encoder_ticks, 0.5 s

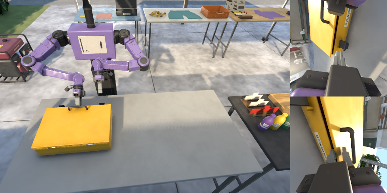R joints 72 43 77 120 -140 -90 33, 520 -113 125, 77 -1 -64, 64 -1 77, 25. L joints 65 33 89 131 -117 -120 44, 426 41 173, 67 -1 -74, -74 1 -67, 0. Torso joints 819. Base. Camera 1343 246 999, -71 11 -70, 12 99 3
2863,2540,2926,3415,450,1029,2425,25,2790,2420,3059,3539,722,686,2551,0,819,0,0,2048

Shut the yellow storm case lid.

2848,2542,2933,3419,440,1023,2426,25,2791,2420,3060,3540,725,684,2552,0,817,0,0,2048
